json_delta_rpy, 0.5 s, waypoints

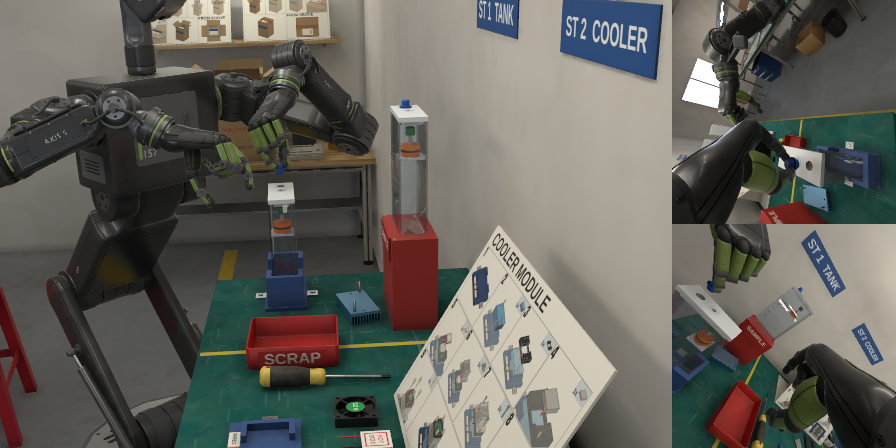R 522 -150 1046, 41 14 -90, 54 76 36, 36, tips 15 11 124, 15 82 126, 7 43 74, -10 40 66, -21 39 60. L 426 39 1044, 38 1 -93, -6 100 -1, 2, tips 15 -35 124, 16 -58 125, 7 -45 64, -10 -42 57, -22 -42 51. Base. Camera 1565 -891 1389, -69 65 -31, 69 72 -3

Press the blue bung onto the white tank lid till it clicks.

{"right": {"position": {"x": 0.0, "y": 0.7, "z": 0.1}, "rotation": {"roll": -0.3, "pitch": 0.2, "yaw": 0.0}, "thumb": {"thumb_x": -0.5, "thumb_y": -0.6, "thumb_z": 0.8}, "index": {"index_x": 0.0, "index_y": -0.2, "index_z": 0.0}, "middle": {"middle_x": 0.0, "middle_y": 0.0, "middle_z": 0.1}, "ring": {"ring_x": 0.0, "ring_y": 0.1, "ring_z": -0.8}, "little": {"little_x": 0.2, "little_y": 0.0, "little_z": 0.1}}, "left": {"position": {"x": 0.2, "y": 1.1, "z": -3.0}, "rotation": {"roll": -0.1, "pitch": 0.0, "yaw": 0.0}, "grip": 0.00, "thumb": {"thumb_x": 1.0, "thumb_y": -8.1, "thumb_z": -2.3}, "index": {"index_x": 1.1, "index_y": 7.5, "index_z": -1.9}, "middle": {"middle_x": -0.1, "middle_y": 0.0, "middle_z": -0.2}, "ring": {"ring_x": -0.1, "ring_y": 0.6, "ring_z": 0.7}, "little": {"little_x": 0.3, "little_y": 0.0, "little_z": -0.1}}, "base": {"forward": 0.1, "left": 0.1, "turn_left": 0.0}}
